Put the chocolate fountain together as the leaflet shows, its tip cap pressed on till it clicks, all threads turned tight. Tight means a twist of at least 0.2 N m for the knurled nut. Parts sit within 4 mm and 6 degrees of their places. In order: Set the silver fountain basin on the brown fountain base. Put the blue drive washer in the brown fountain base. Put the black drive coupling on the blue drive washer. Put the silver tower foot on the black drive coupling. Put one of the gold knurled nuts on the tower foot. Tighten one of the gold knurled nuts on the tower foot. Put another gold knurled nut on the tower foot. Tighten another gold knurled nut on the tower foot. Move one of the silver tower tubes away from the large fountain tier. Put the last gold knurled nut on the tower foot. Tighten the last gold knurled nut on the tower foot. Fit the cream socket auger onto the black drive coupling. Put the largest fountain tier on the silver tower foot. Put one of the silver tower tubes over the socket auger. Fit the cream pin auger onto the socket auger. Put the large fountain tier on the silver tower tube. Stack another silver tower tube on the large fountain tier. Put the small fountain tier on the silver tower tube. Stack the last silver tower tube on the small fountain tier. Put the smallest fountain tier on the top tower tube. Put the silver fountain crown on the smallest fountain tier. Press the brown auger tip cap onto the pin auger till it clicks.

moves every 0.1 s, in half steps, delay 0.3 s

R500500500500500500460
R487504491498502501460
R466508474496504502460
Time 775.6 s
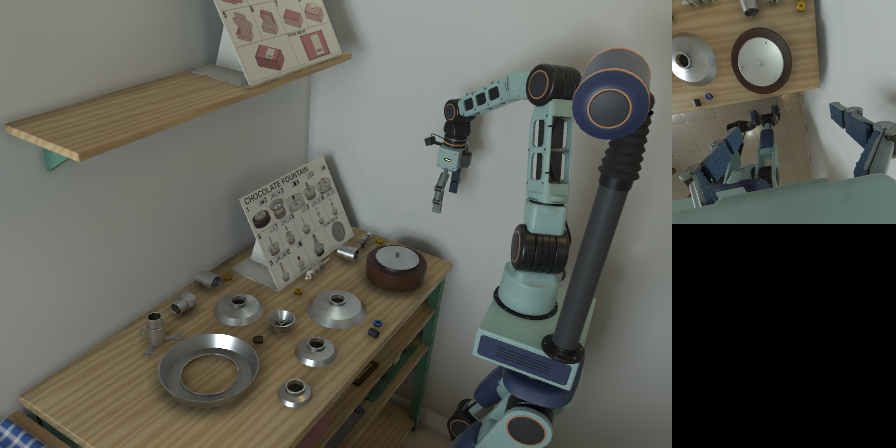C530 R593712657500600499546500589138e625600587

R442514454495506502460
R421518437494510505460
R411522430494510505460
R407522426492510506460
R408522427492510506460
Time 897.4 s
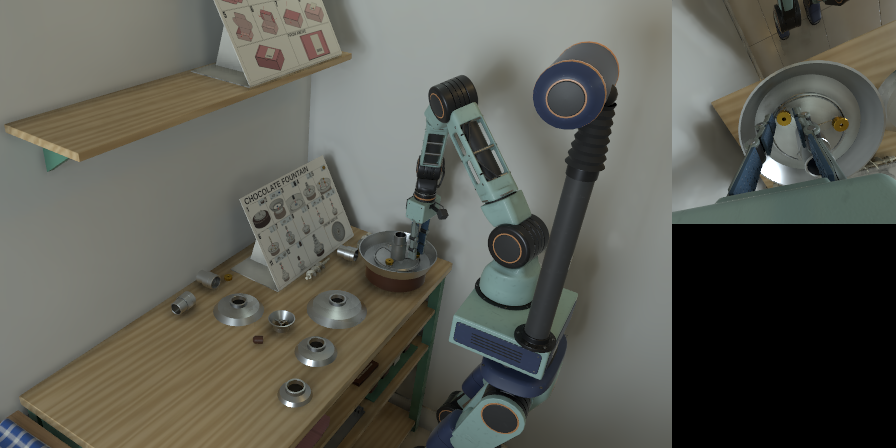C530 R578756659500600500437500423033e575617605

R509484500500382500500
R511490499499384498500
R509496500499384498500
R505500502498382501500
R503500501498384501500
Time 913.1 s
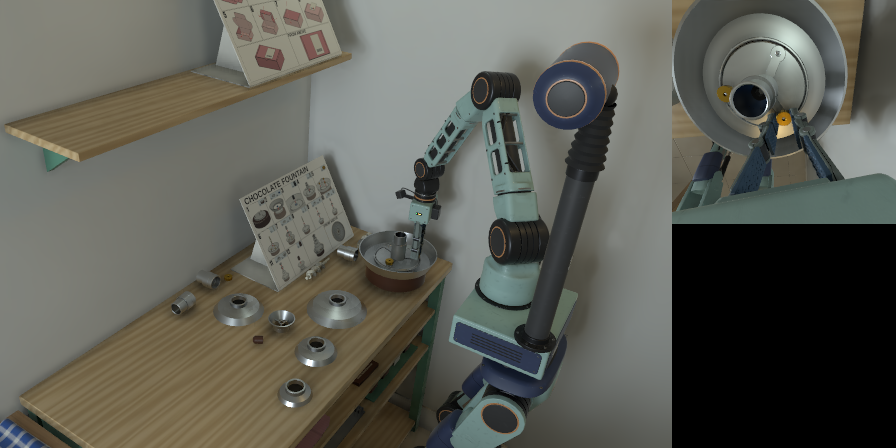C530 R578757660500600500557500582023e599614615

R500500500498618501500
R500500500500616500500
R500500500500616500500
R500500500500618500500
R500500500500618500500
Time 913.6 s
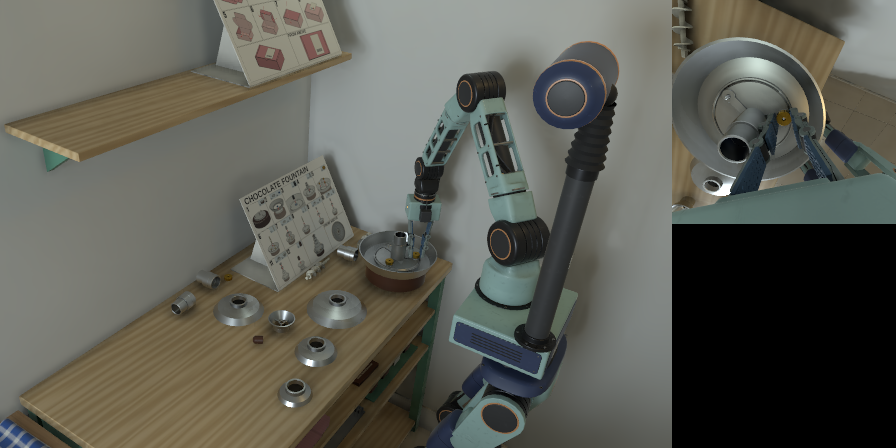C530 R578757660500600499600500495023e592614612

R500500500500620500500
R500500500500606500500
R500500500499582498500
R500500500499564498500
R500500500500558500500
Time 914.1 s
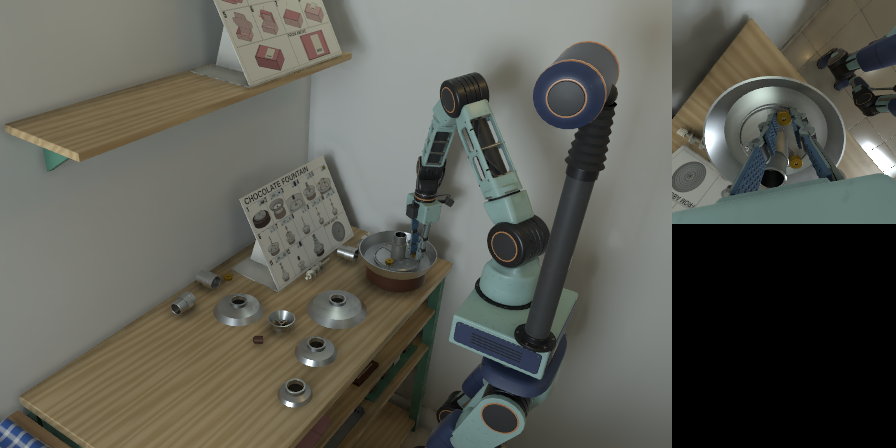C530 R578757659499600499530500405023e579616607

R500500500500550500500
R500500500500536500500
R500500500500524500500
R500500500500492500500
hold
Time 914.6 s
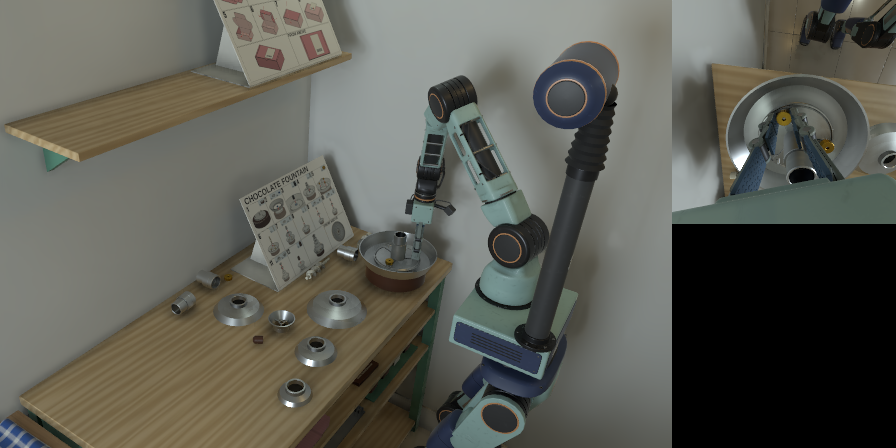C530 R578757659500600499478499403023e575617605

hold
hold
hold
R500500500500510500500
R500500500500520500500
R500500500500516500500
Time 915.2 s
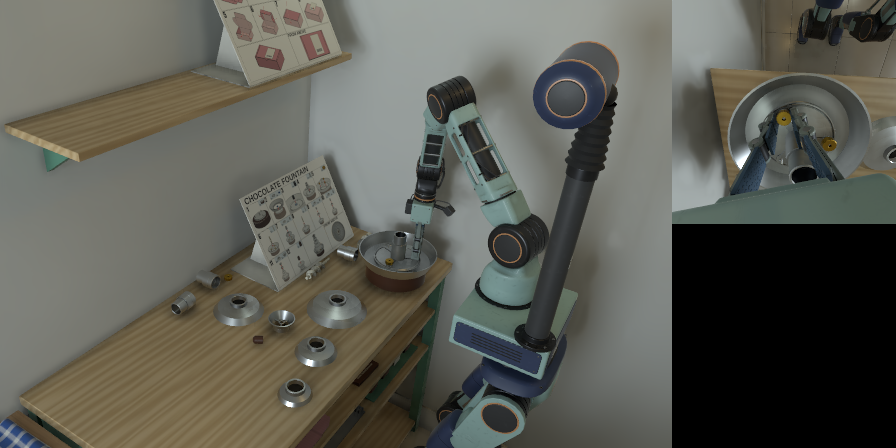C530 R578757660500600500475500403023e574617605

R500500500500508500500
hold
hold
R500500500500502500511
hold
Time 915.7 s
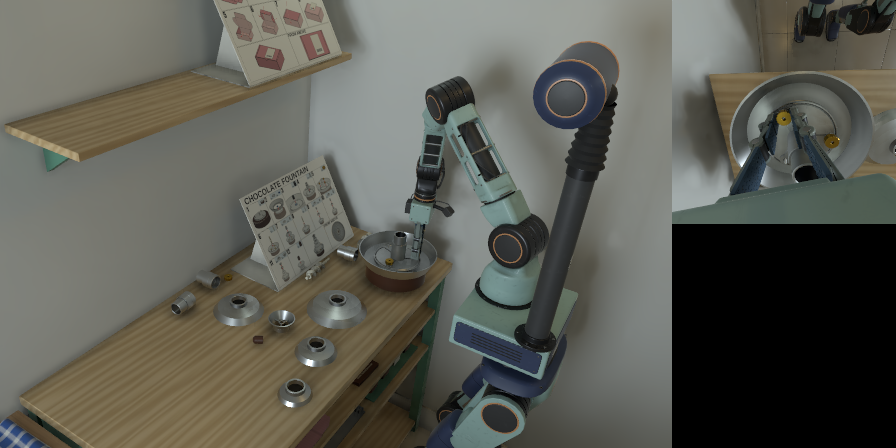C530 R578757660500600500468500405023e574618605

hold
hold
hold
hold
R500472500500500500526
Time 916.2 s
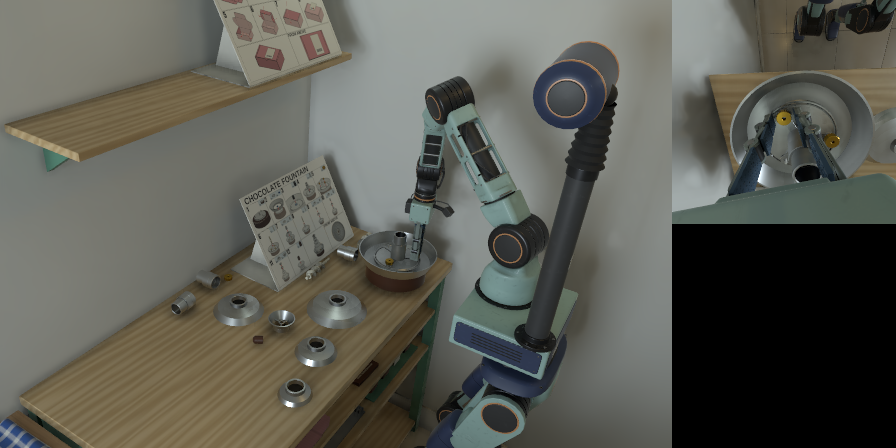C530 R578757660500600500467500406034e573618605

R500442500499494498500
R500410500500478496500
R498394496498464492500
R485388490498452488500
R466398480499446485500
R436422462499446485500
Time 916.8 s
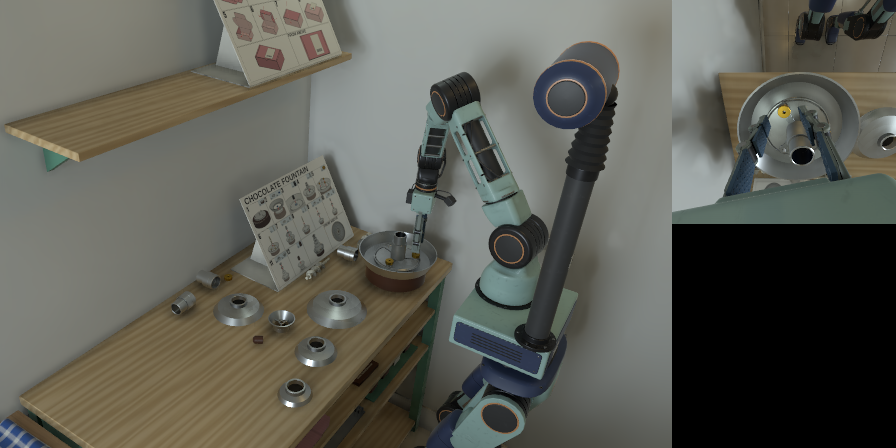C530 R578742660502600500477500403061e578609595

R412450448500448487500
R399468441502450487500
R397476440503452489500
R394480439503452489500
R392484445506452490500
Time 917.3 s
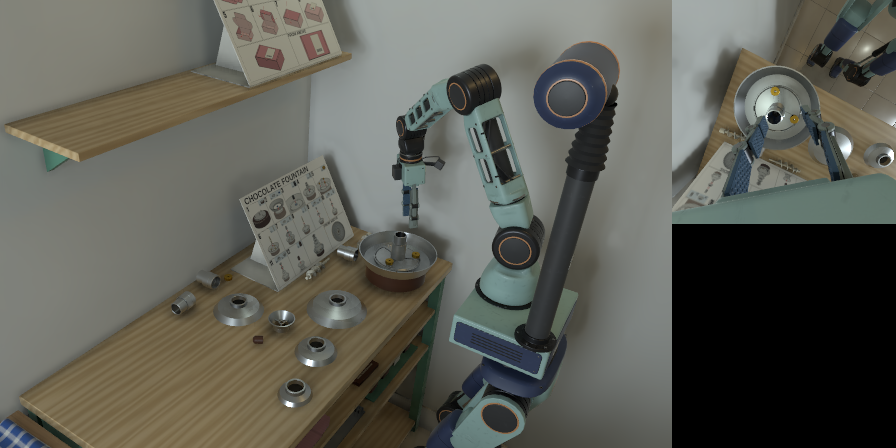C530 R563721650513599503525500403060e580603578

R390486453506452490500
R384490458507452492500
R384494467508452493500
R382498476508450493500
R382502484508452493500
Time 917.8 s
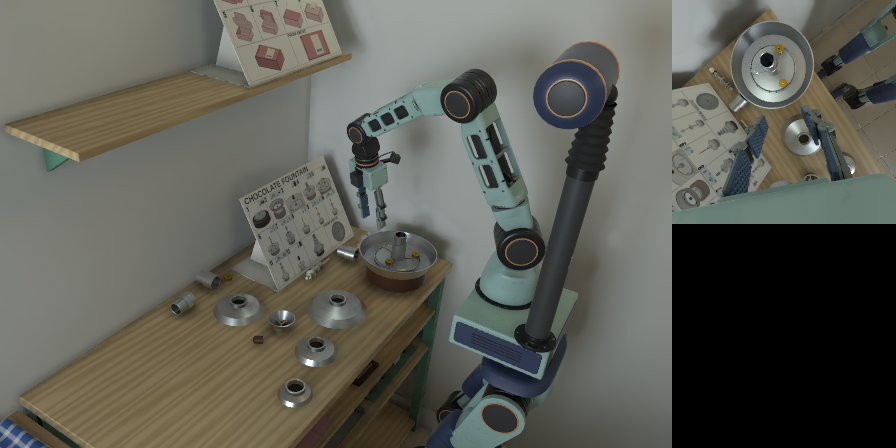C530 R534716636520597516565500424060e572605569

R378506489509450495500
R379508495511452499500
R379508500512452500500
R378512505513452500500
R379514507512452500500
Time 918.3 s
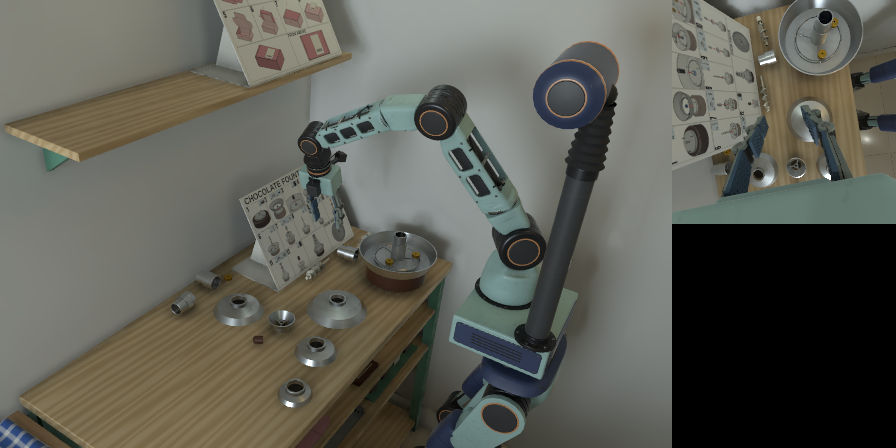C530 R501716631515594532592499462060e557615566

R377512508512452500500
R379512509511454503500
R377514508512452505500
R379512509512452505500
R378512510513452507500
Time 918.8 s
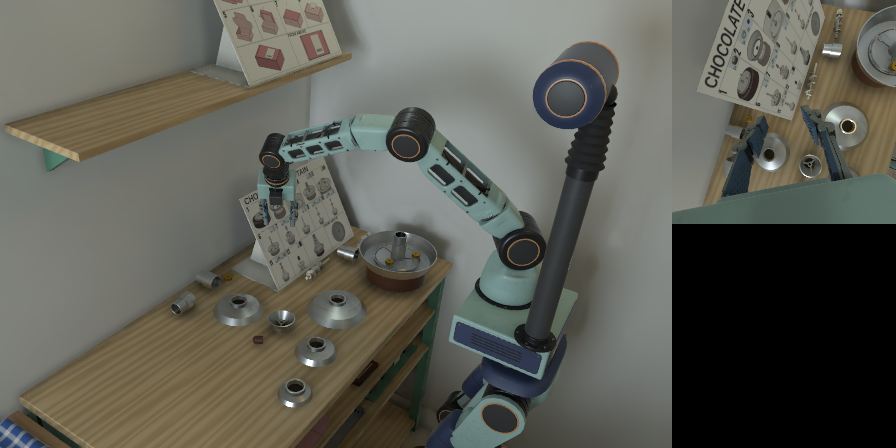C530 R467719632499590545600498506060e544630568

R379520509511452508500
R393542508512446509500
R413570508512442509500
R447596508511444512500
R478610505509450513500
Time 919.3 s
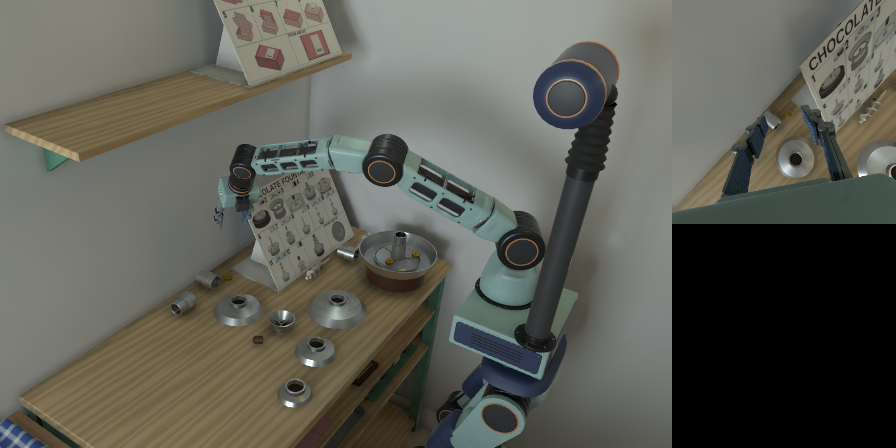C530 R435724634475585547588499548060e534649575

R496610502506456511500
R500600500505464509500
R502584504501478506500
R502562504500490504500
R502530504501496502500
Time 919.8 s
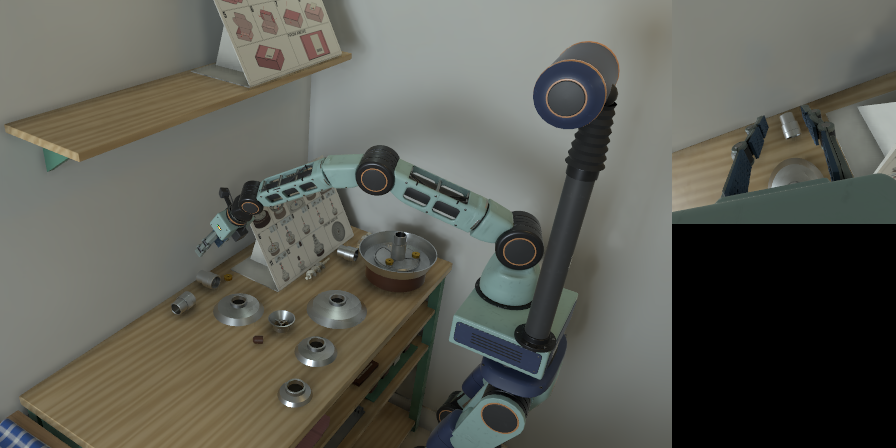C530 R425751634449578536557499582060e533656583

hold
hold
hold
hold
hold
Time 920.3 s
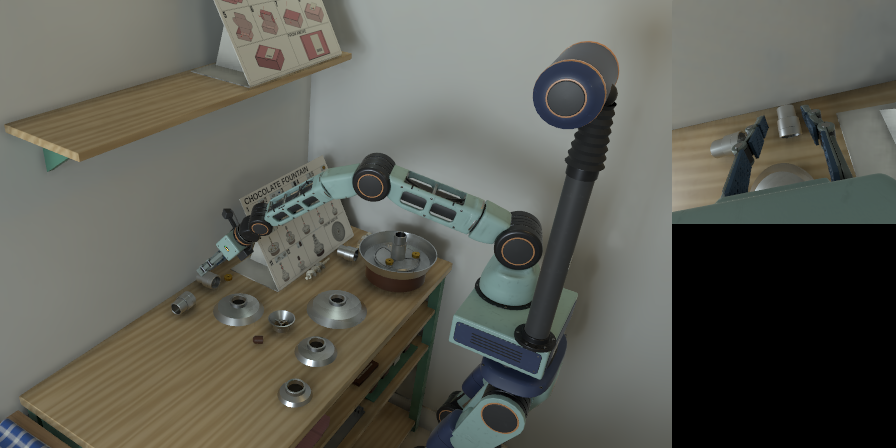C530 R425762634444576533551500586060e533660585

R500520500500504500500
R500538500500508500500
R500544500
R500536500
R500534500
R500530500
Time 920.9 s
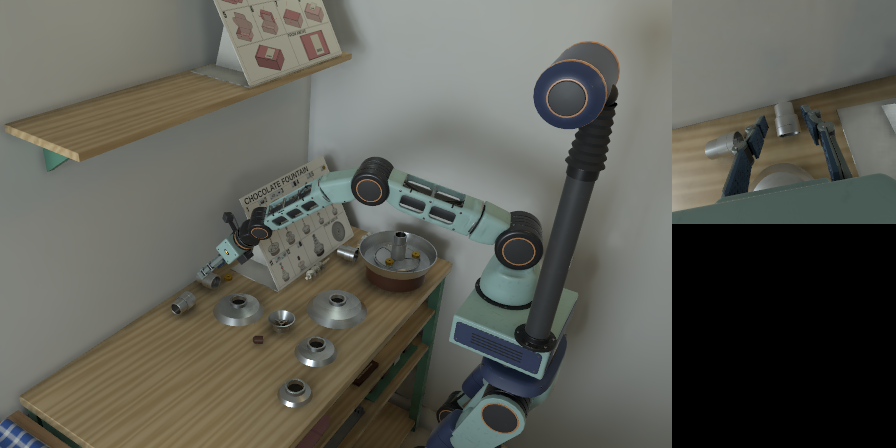C530 R425767635446577535554500584060e531665583

R500518500
R500506500
R500500500
hold
R500500500500500500473
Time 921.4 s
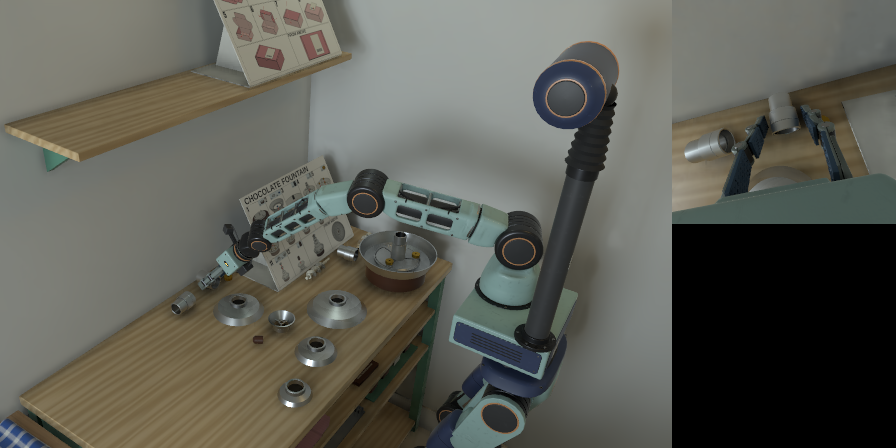C530 R425774635446576535554500584060e530670583

hold
hold
hold
hold
hold
hold
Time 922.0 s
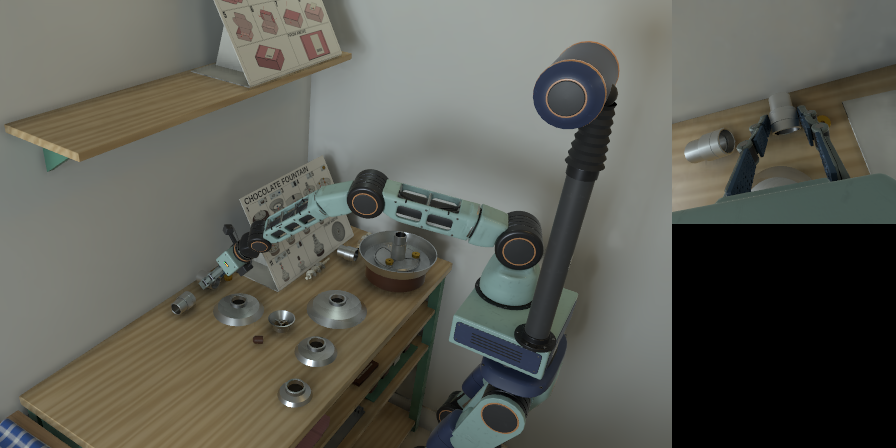C530 R425775635446576535554500584045e530670582

hold
R510480493
R518460479500502500500
R531448453500506500500
R543454429499510498500
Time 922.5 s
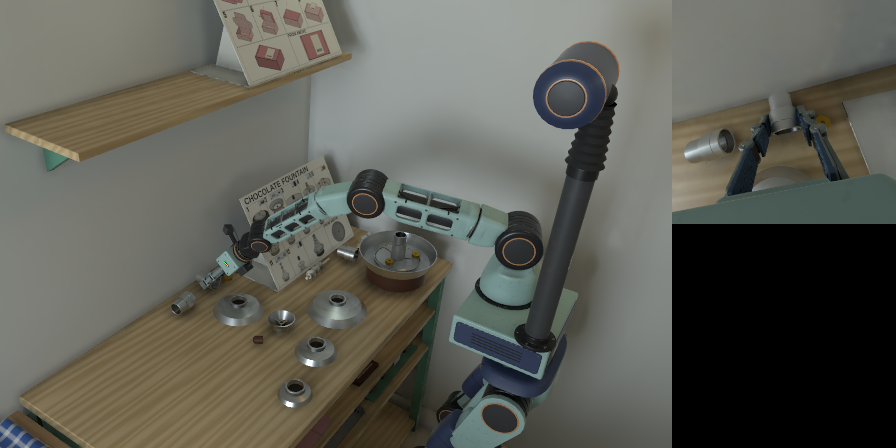C530 R425775635446576535554500584045e530670582

R543466408499520498500
R538478395499532498500
R533486389502536499500
R530486388502536499500
R531490390502536499500
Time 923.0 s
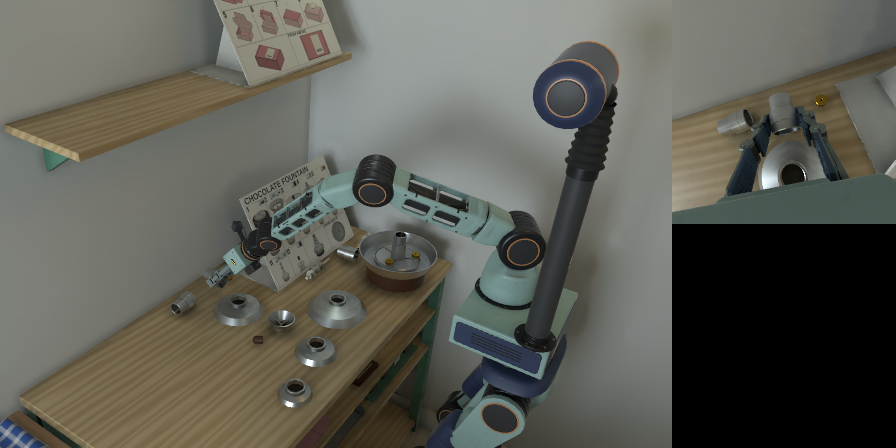C530 R435763617450577539563501578045e531653555

R532496387502536499500e528528393
R532504387500536500500
R534506386500536500500
R535512388499536498500
R532516387499536498500
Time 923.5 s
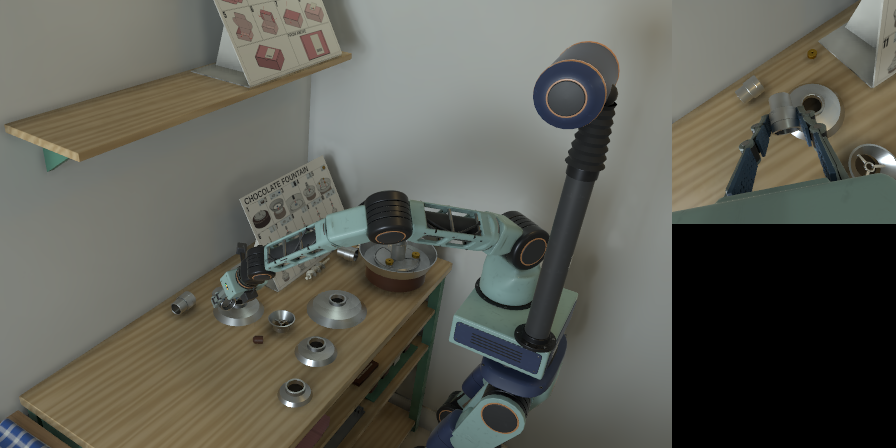C530 R444761587466577554585500553045e538659523

R531522390502534499500
R533524389500534500500
R531526399500532500500
R525526416499528498500
R517534443499518498500
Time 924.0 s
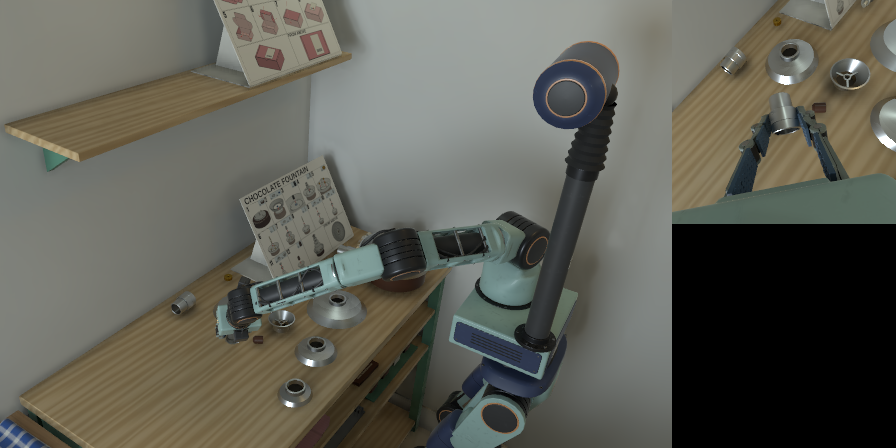C530 R453764557486576563598500522045e541673510

R510538472499508498500
R504526491
R499510498498502501500
hold
hold
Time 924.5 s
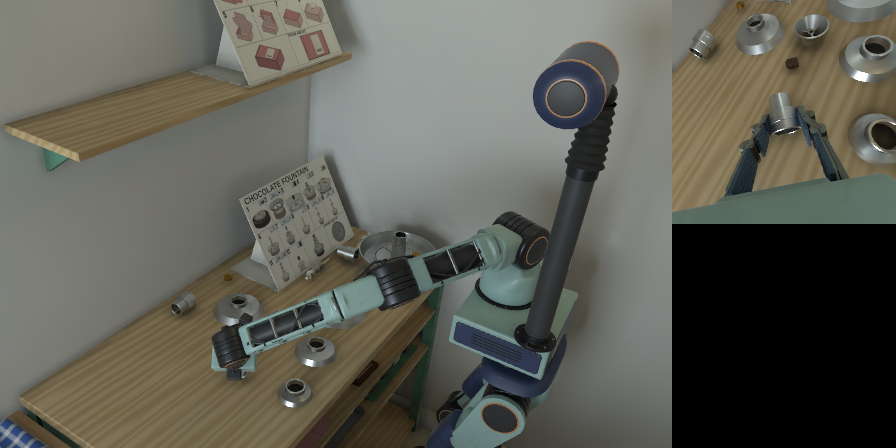C530 R458772540498576565600499505045e539687513

hold
R500504500
R500508500
R500510500
R500510500
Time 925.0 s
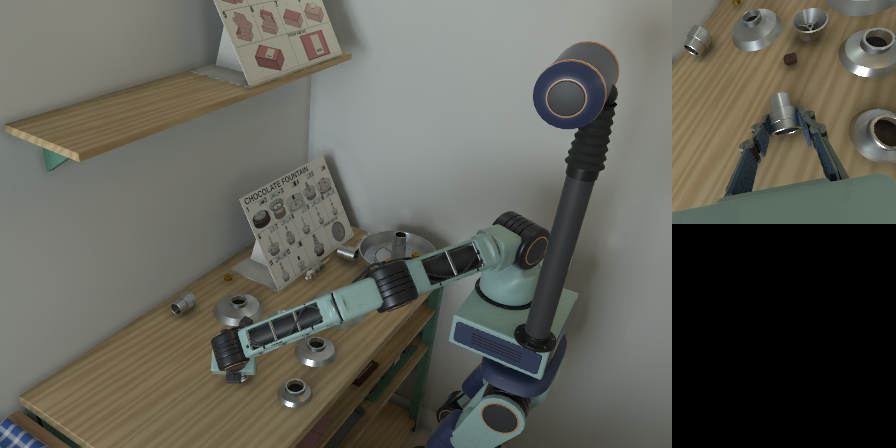C530 R457773540498577564600500504045e539687513

R500500500
hold
hold
hold
hold
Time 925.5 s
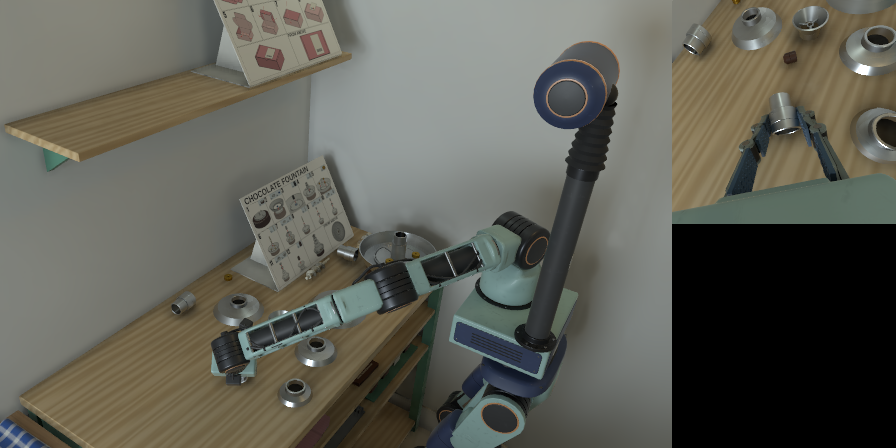C530 R457774540497577564600500504045e539688513

hold
R500500500500500500515
hold
hold
hold
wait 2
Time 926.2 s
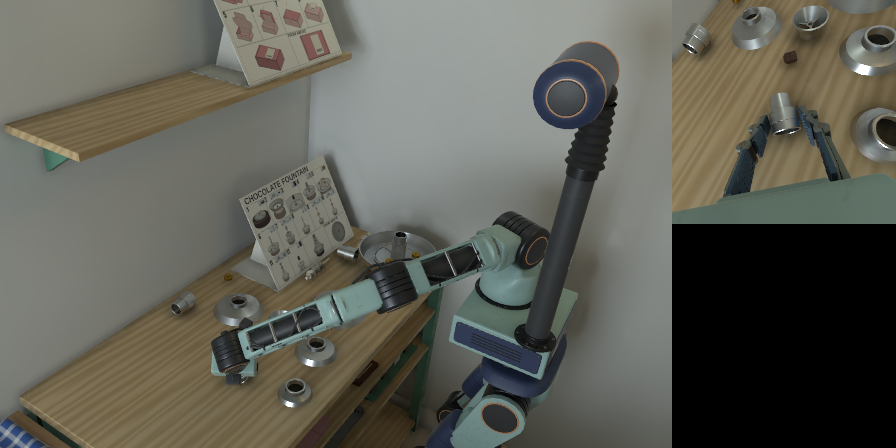C530 R457774540497577564600500504060e539688513

hold
hold
R500472500
R499446510500498500500
R490444544500494500500
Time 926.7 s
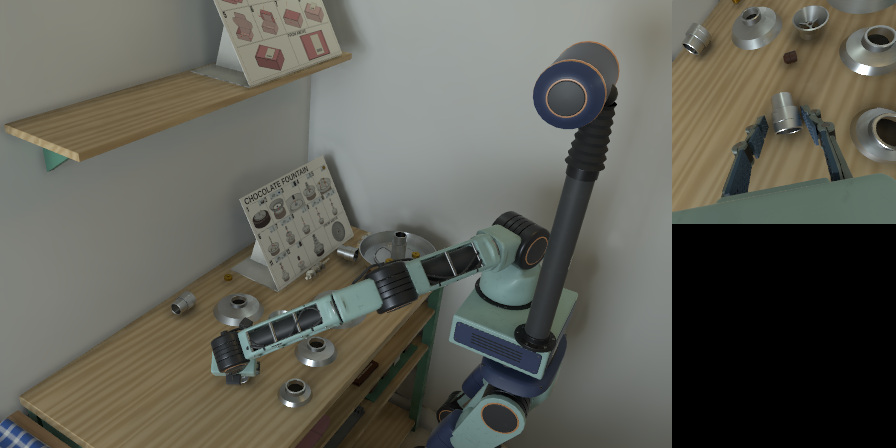C530 R457774540497577564600500504060e539688513

R483462587502492499500
R476474611502490499500
R476478618500490500500
R475480621500488500500
R475484621500488500500
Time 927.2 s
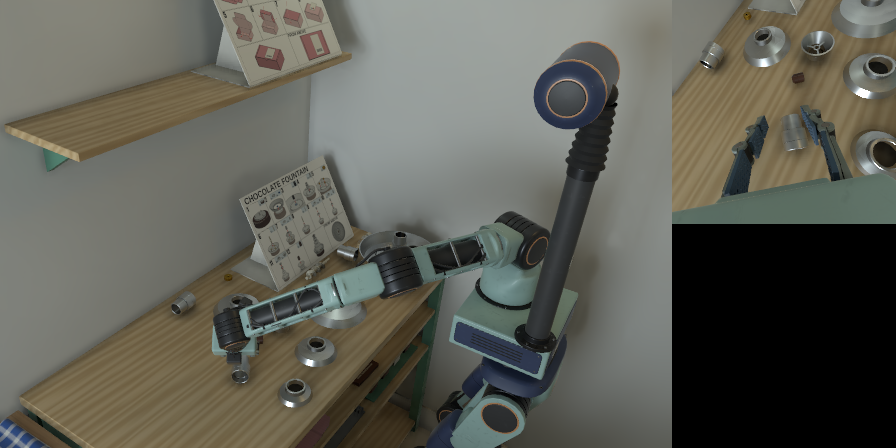C530 R455763553495576564600500509060e539674514

R474490619501488502500
R474492619501488502500
R474496619500488500500
R476500618500488500500
R475506621501488502500
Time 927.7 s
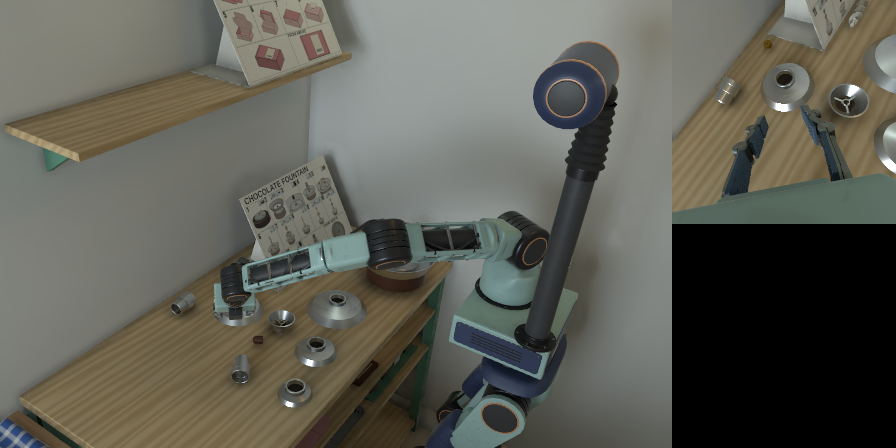C530 R448759586488577563598500519060e534667527

R474510619501488502500
R474514619501488502500
R476516618501488502500
R477520608501488502500
R478522594501490502500
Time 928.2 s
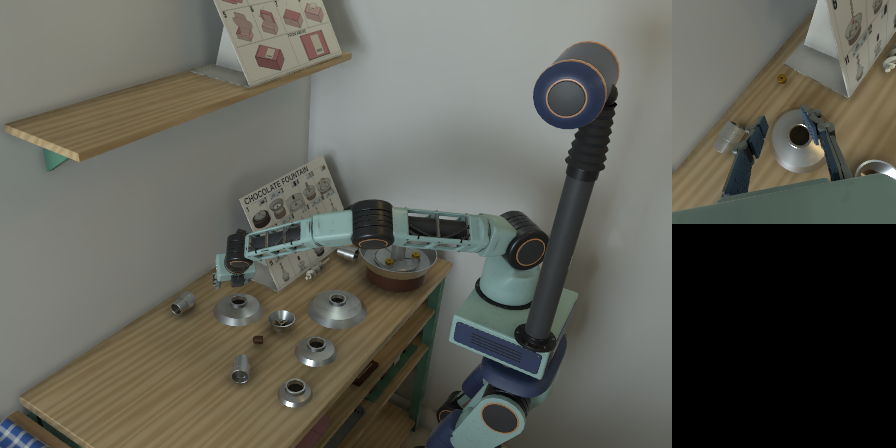C530 R442760615482577562596499529060e529668544

R486536562500492500500
R495542528
R497528506
hold
R499500498
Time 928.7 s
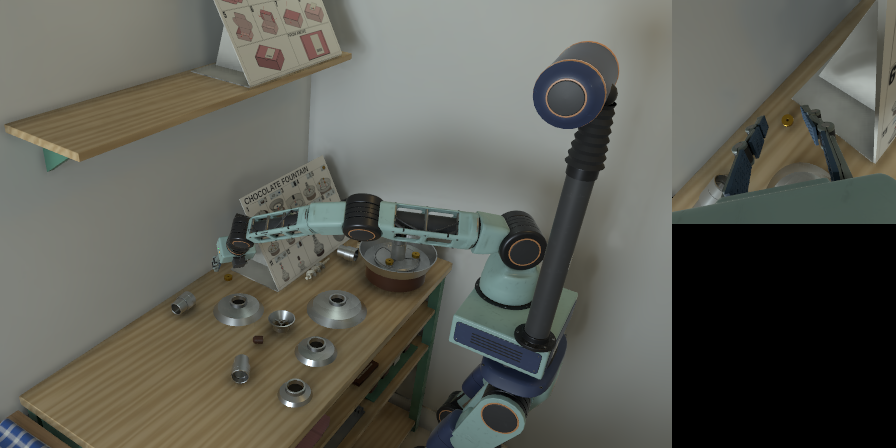C530 R437768643477577560593499538060e526680567

hold
hold
hold
R500510500498500501482
R500520500
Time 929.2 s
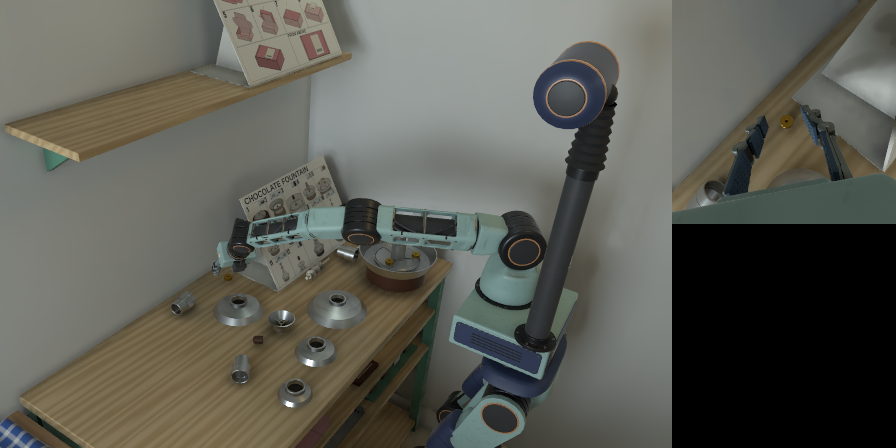C530 R436770643476577560593499538060e526681567

R501526502
R498522501
hold
hold
hold
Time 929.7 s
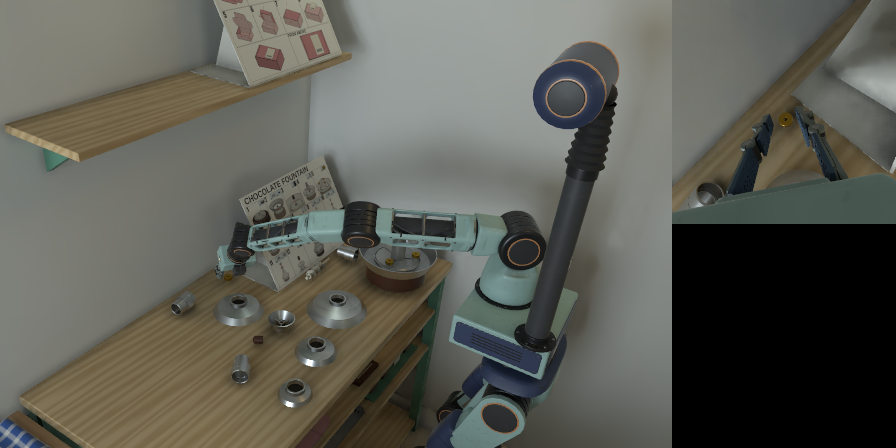C530 R436774643476577559593500538042e526683568

hold
R500502500500500500470
hold
R500500500
hold
hold
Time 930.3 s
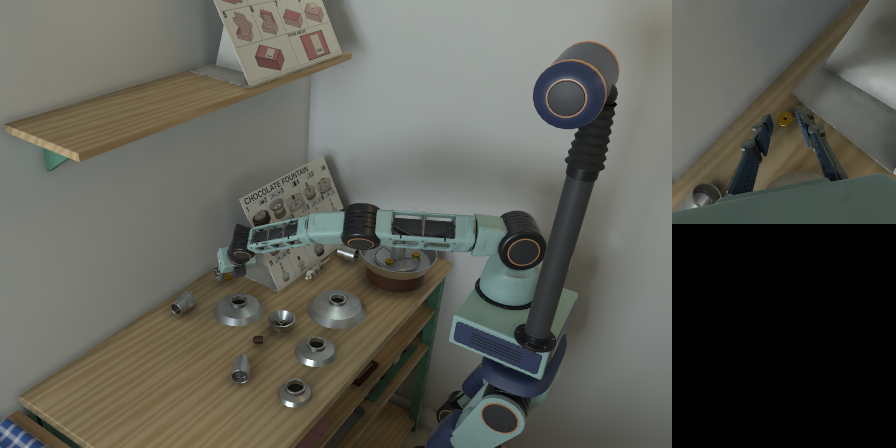C530 R436775643476577559593500538034e526685569

hold
hold
hold
hold
R500502500500500500530
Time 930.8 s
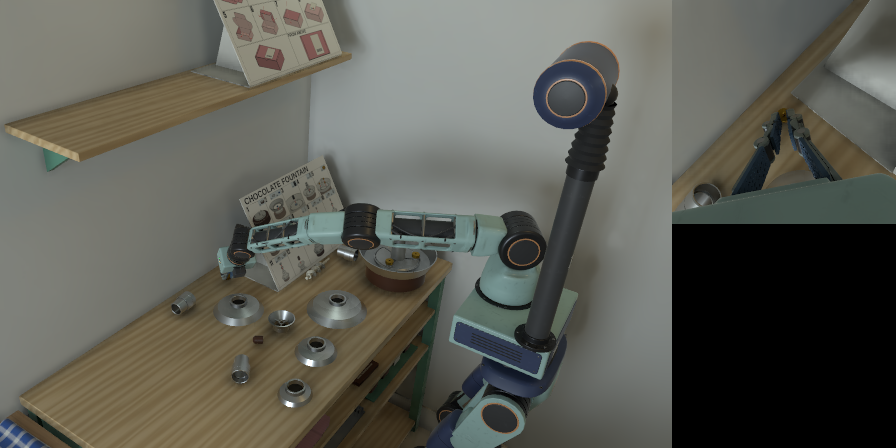C530 R436775643476577559593500538012e526685569

hold
hold
hold
hold
hold
R500498500
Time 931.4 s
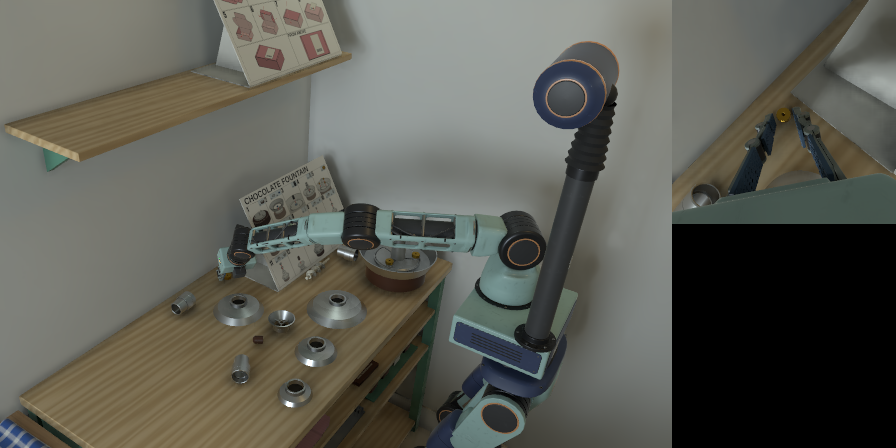C530 R436775643476577559593500538039e526685568

R500490500
R500480500
R499476498
R500478500
R500486500
hold
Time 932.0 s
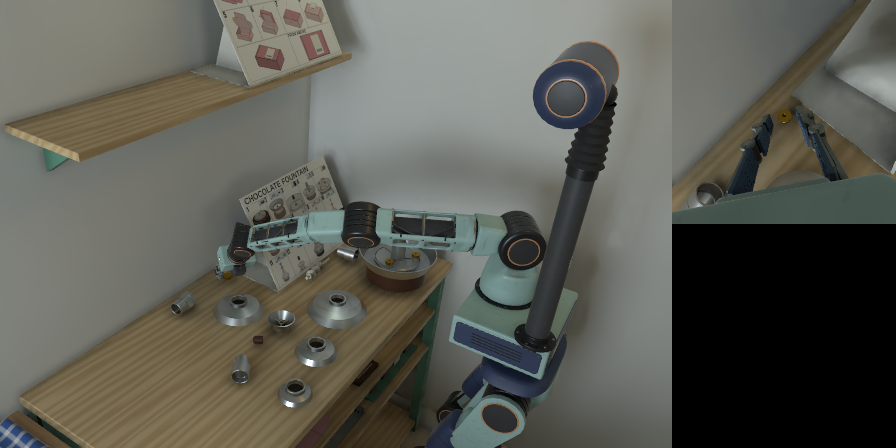C530 R436773643476577559592500538042e526683568

hold
hold
R497512506
R495522512
R496528509
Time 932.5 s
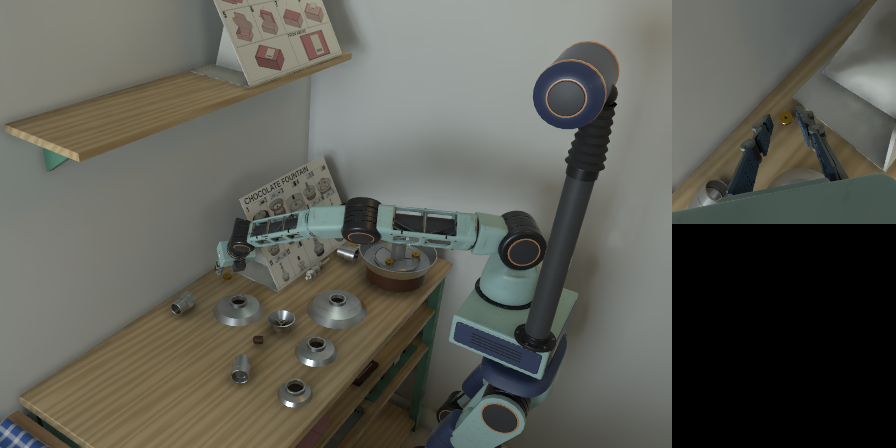C530 R436770643476577559593500538042e526680568

R499524503
R500514500
R500506500
hold
hold
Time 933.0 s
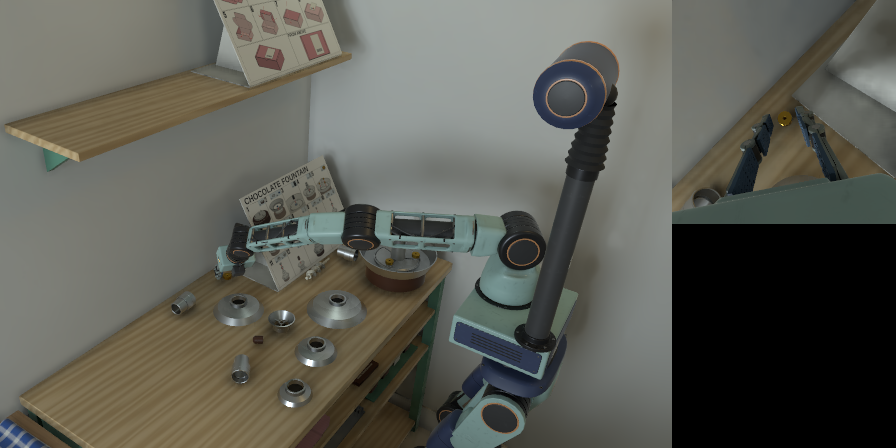C530 R436776645476577559593500538042e527687571

R500500500500500500470
hold
hold
hold
hold
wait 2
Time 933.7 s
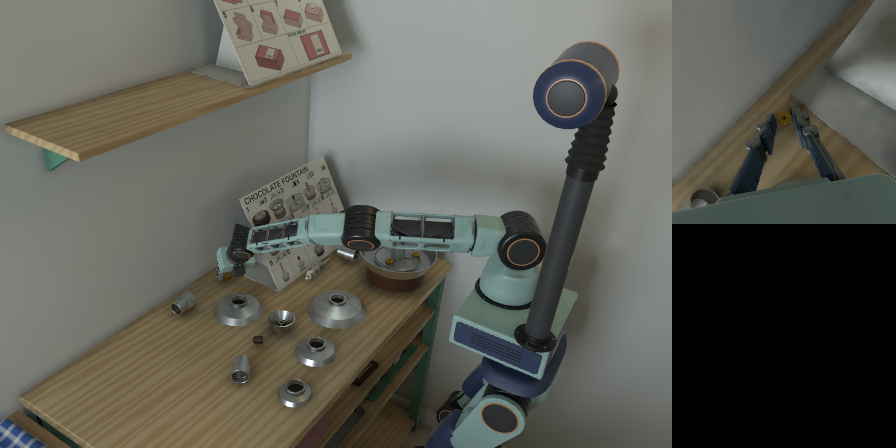C530 R436776645476577559593500538024e527687571

hold
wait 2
R503474494500496500500
R508446486500490500500
R519438469496480497500
R532450451493468495500
